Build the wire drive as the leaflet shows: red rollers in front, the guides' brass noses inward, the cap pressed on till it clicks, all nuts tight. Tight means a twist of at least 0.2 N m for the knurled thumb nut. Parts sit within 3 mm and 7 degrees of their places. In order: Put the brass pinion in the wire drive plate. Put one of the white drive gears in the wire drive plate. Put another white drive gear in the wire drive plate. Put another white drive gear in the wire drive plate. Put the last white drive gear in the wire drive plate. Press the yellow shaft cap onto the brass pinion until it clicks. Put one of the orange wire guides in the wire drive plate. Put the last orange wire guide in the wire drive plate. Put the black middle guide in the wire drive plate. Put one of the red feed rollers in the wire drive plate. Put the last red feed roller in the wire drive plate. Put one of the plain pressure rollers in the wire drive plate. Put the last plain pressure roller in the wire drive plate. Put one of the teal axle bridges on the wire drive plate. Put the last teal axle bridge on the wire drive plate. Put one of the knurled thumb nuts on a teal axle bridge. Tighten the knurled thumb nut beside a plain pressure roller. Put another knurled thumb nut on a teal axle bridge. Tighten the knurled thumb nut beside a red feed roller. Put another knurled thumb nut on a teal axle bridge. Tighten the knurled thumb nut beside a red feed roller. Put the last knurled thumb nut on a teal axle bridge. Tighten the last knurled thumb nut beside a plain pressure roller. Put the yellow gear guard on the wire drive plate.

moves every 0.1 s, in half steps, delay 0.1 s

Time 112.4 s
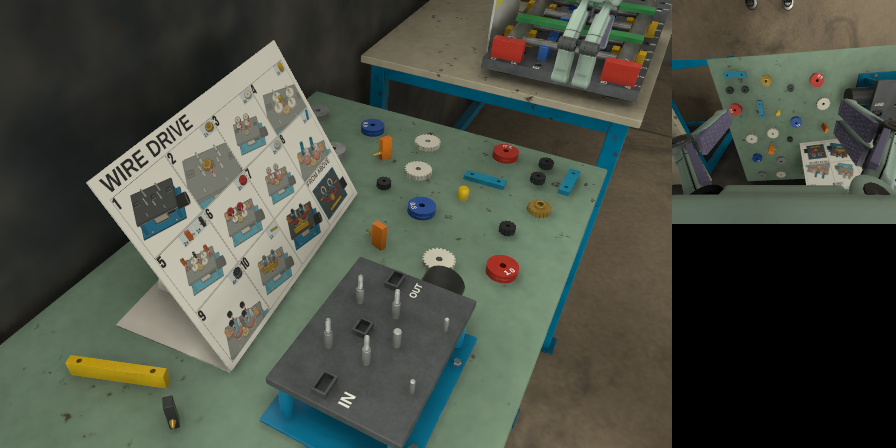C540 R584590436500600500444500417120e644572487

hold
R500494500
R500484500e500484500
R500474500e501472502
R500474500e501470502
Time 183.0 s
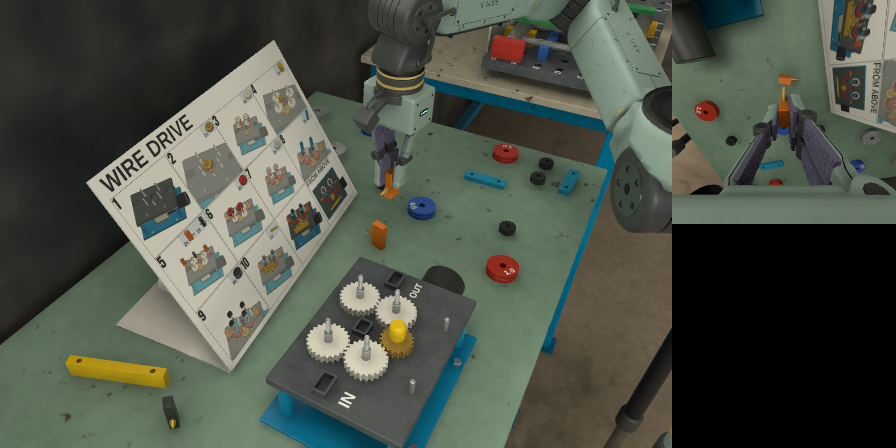C540 R522631426500600501423499564011e592582481

R493480373498486500500
R493480373498486500500e397486465
R494480377498486500500e391502463
R494486387498486500500e401496454
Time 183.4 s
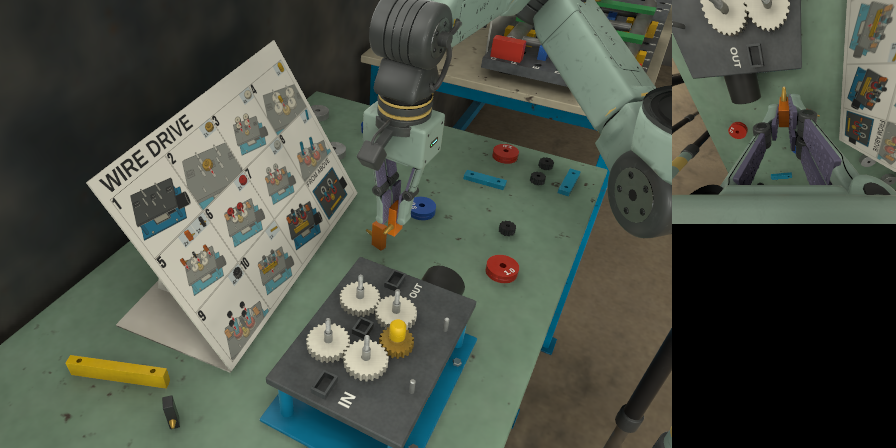C540 R521627400500600501417499555011e571577473

R496506419498488500500e434494464
R497524456498490500500
R498524482
hold
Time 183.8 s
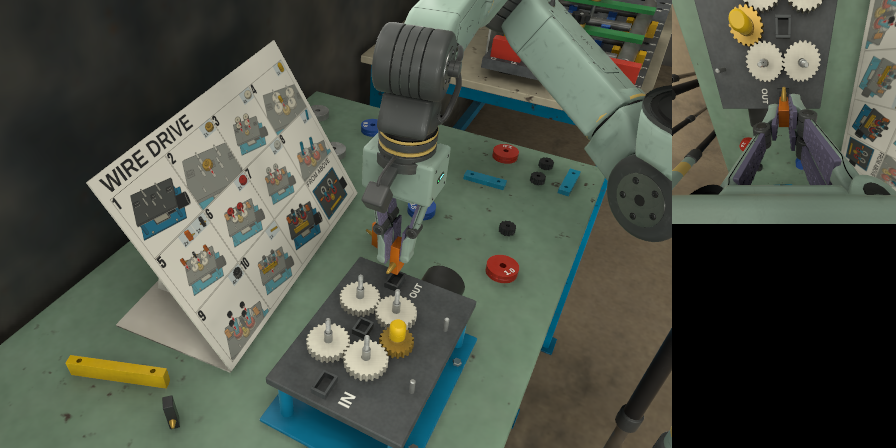C540 R520630388500600501413500549011e561577468

hold
hold
R500506502
R500512502
R500514500
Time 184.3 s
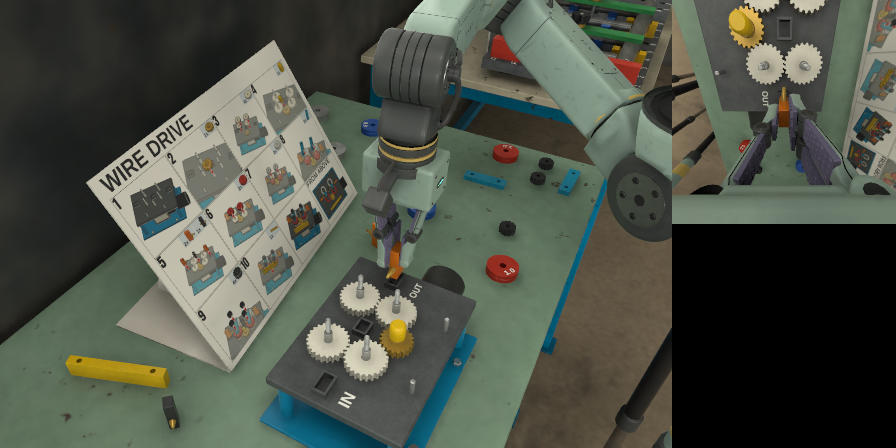C540 R520630388500600500413500549011e561577468

R500514500
R500514500
R500514500
hold
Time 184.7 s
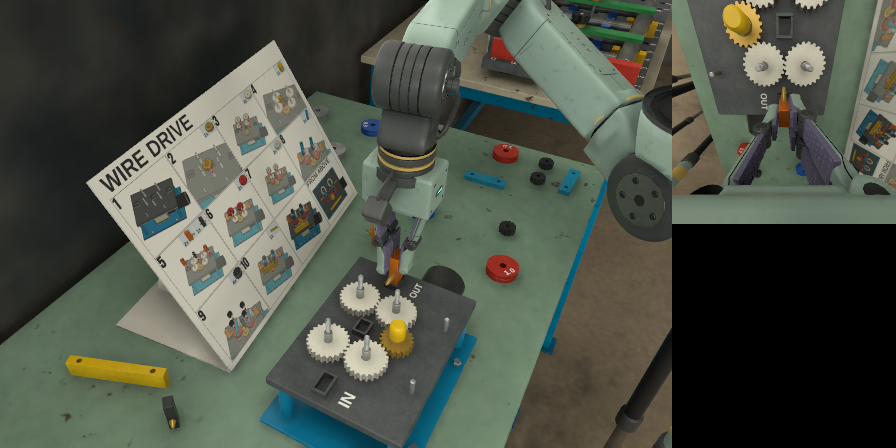C540 R520633388500600500413500549011e561579468

hold
R500500500
hold
R500500500500500500510
R500500500500500500509
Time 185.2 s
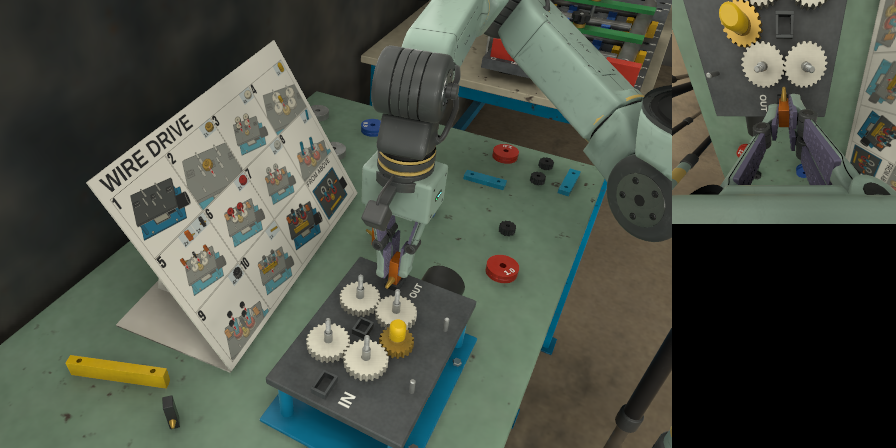C540 R520634388500600500413500549011e560579468

hold
hold
hold
hold
R500478500
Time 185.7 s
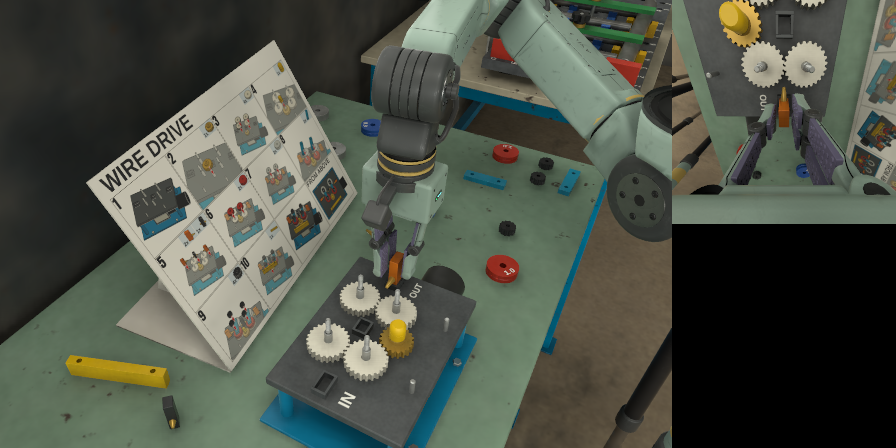C540 R520634388500600500413500549020e560579468

R500454502500498500512
R499444504500484500500
R498452511500468498500
R498484533500454498500
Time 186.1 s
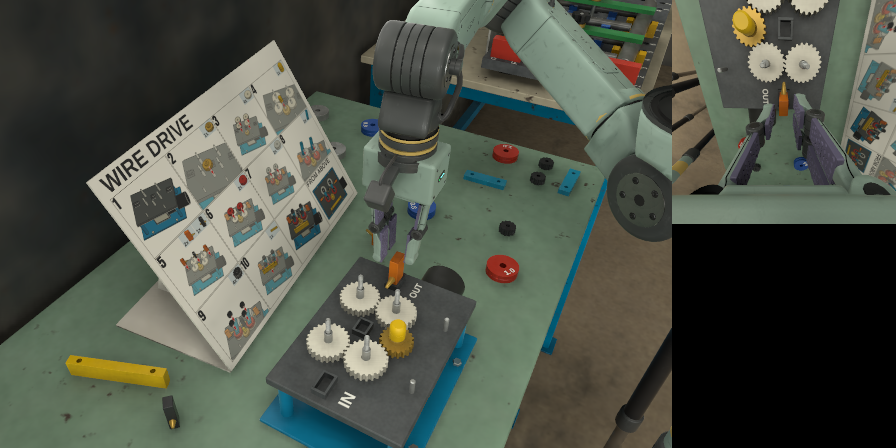C540 R520625388500600500409500542030e561577468

R498518560500446500500
R497542578500438500500e542560545
R496548584500432500500e560544543
R495550587500430500500e571526537
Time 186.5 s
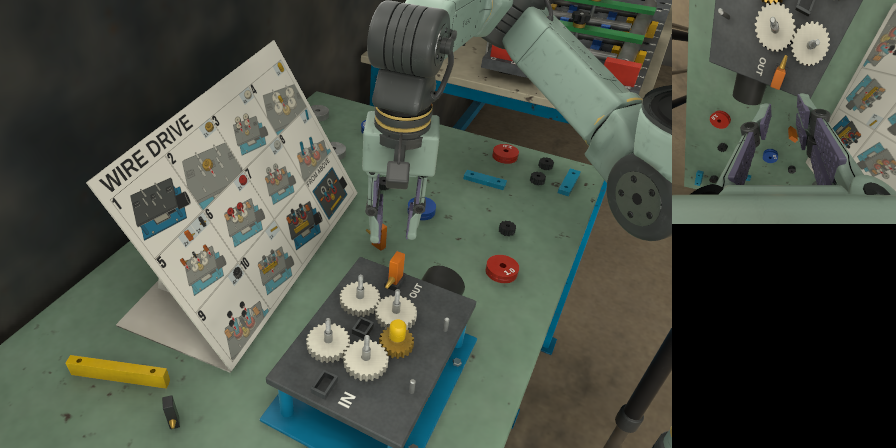C540 R519629402500600500400500502032e570588477

R495552589500428500500e574520532
R497550586502430500500e567522528
R496548582502434502500e556536524
R497538566500446502500
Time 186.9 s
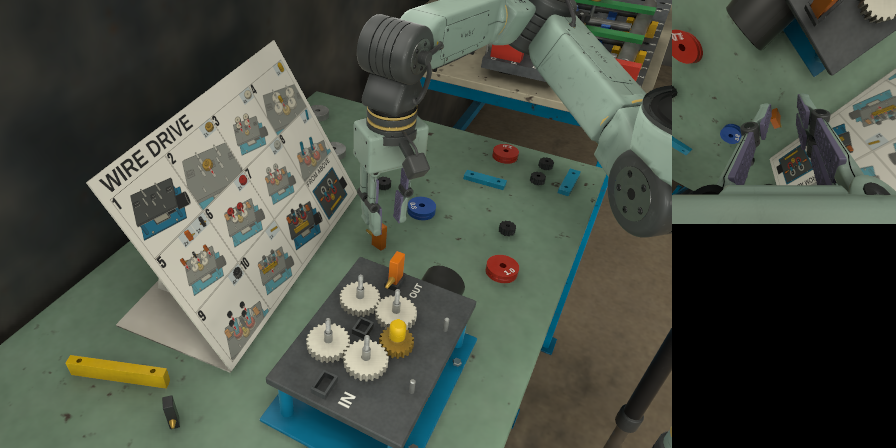C540 R518640420500600500412500452032e584595483

R497528547500460500500
R499514525502478500500
hold
hold
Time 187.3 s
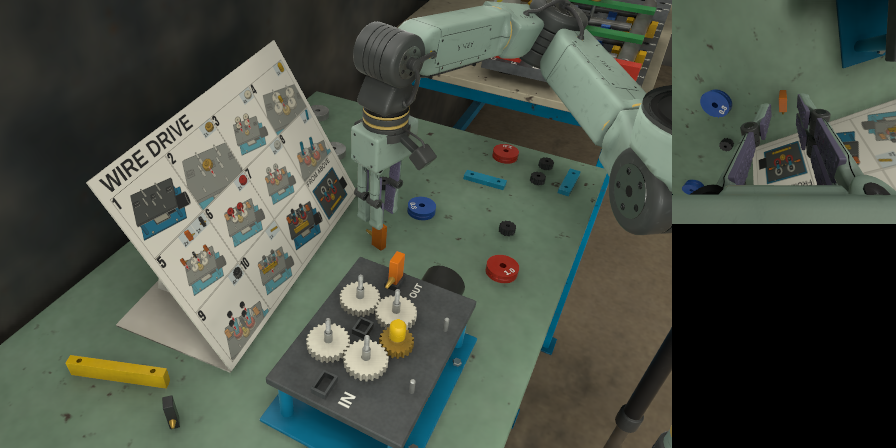C540 R518645429500600499426500433032e587600485

hold
R498518502
R498534502
R500536502
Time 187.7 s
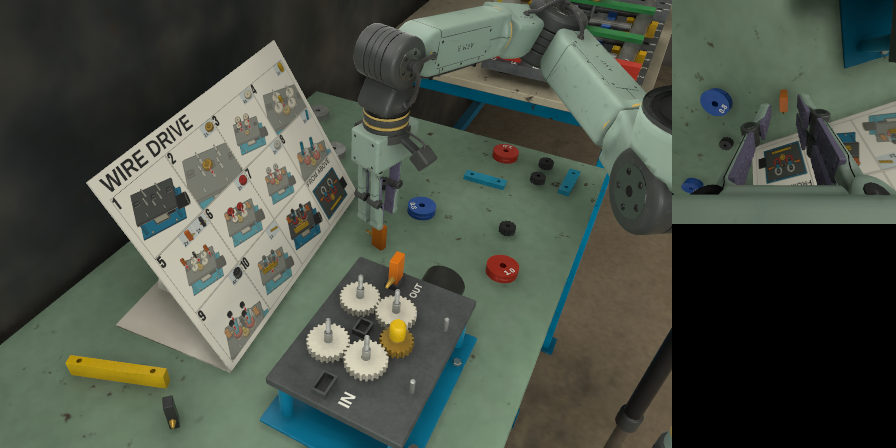C540 R518646429500600500426500432032e587600485

R500530500
R500526500
R500524500
R500516500
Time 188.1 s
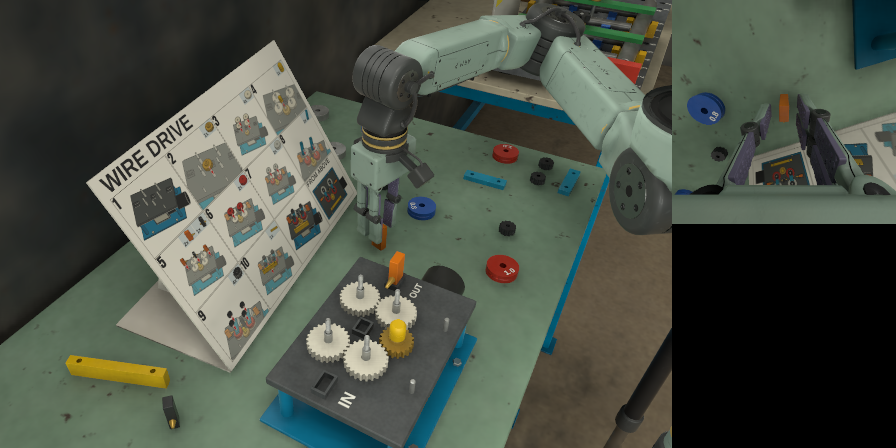C540 R518654429500600500426500432032e588604485

hold
hold
R500500500500500500468
hold
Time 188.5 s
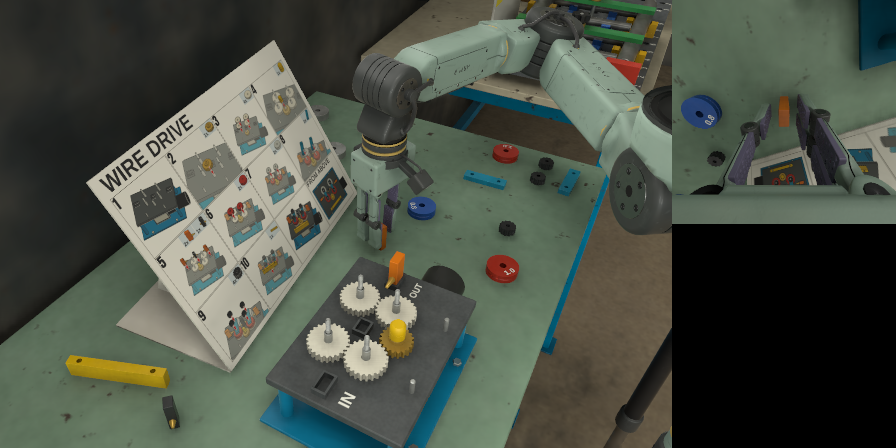C540 R518655429500600500426500432032e588605485

hold
hold
hold
hold
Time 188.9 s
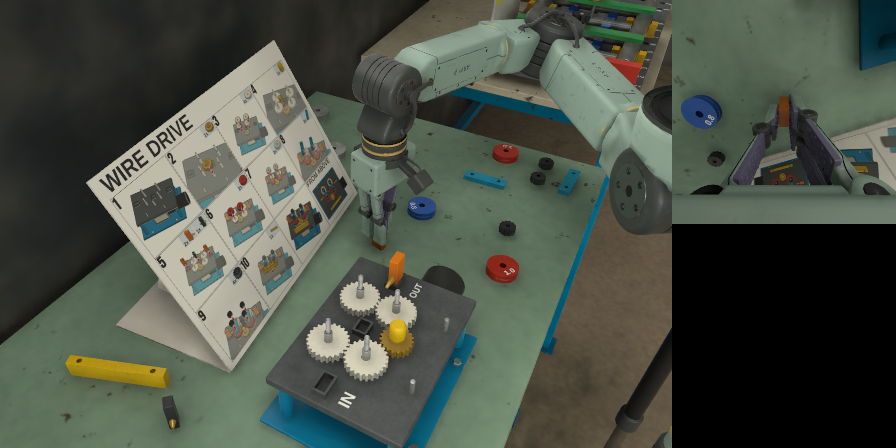C540 R518655429500600500426500432012e588605485

hold
hold
hold
hold
R500472498
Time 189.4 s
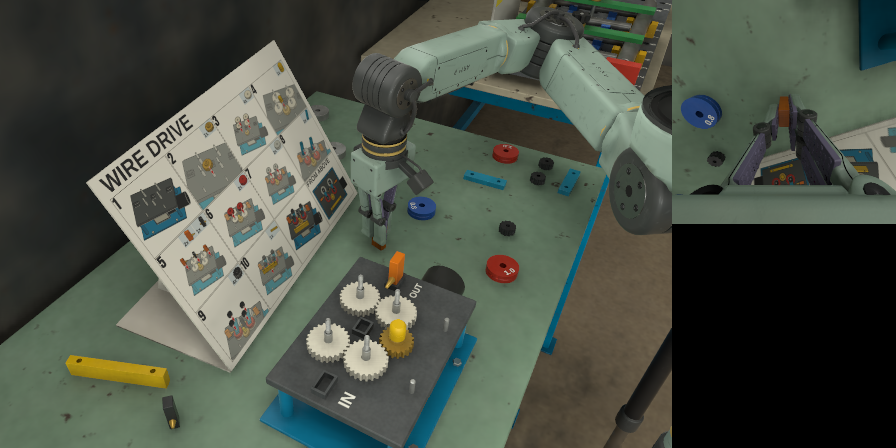C540 R518655429500600500426500432011e588605485

R498444492
R489428464
R477426433
R468424412
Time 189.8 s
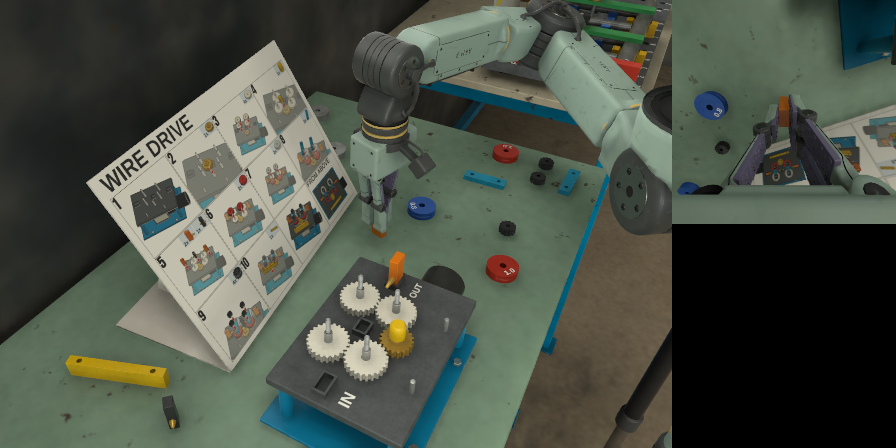C540 R516644424500600500426500432011e580596482

R469424406
R471426404
R470428400
R469436396
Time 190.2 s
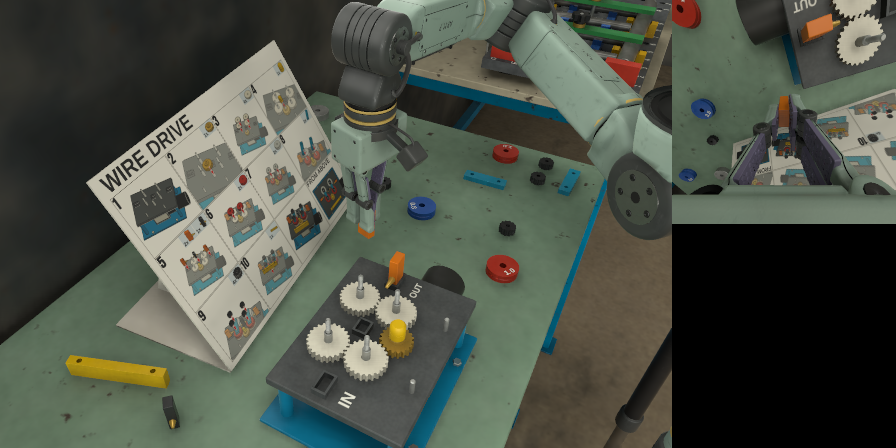C540 R510629406500600501426501432011e566586474

R470444392498504500500
R473458395498528502500
R476472399498554502500e439470427
R478484400498568502500e436488425
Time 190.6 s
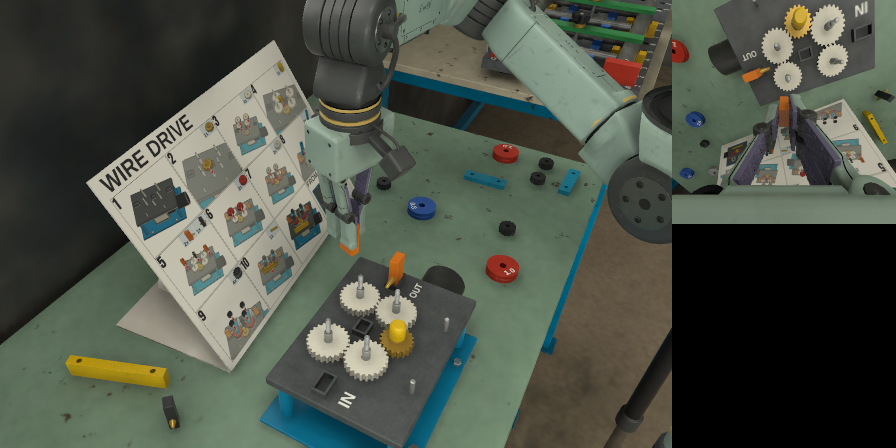C540 R503616381500600501418501443011e547573454

R478492398500574500500e436496423
R480504398500578500500e437506421
R483518402498578502500e446506425
R486540421498578502500e454524444
